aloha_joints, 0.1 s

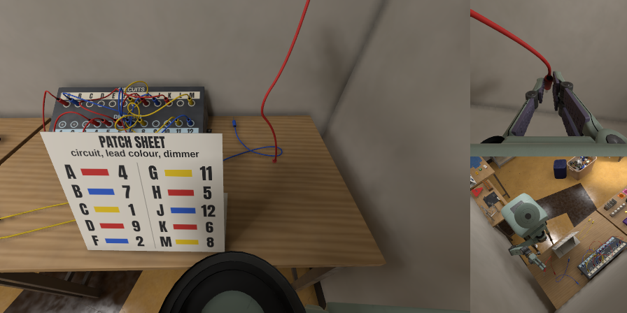R joints 101 99 -32 115 -88 46 -76, 630 -189 1373, 99 15 9, -12 22 97, 15. Torso joints 582. Base. Head -2 47. Camera 235 -3 1311, 68 -2 -73, -3 -100 0
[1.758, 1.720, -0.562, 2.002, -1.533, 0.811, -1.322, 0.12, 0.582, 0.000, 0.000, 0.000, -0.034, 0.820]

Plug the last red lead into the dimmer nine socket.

[1.767, 1.743, -0.574, 2.046, -1.407, 0.931, -1.349, 0.00, 0.582, 0.000, 0.000, 0.000, -0.034, 0.820]
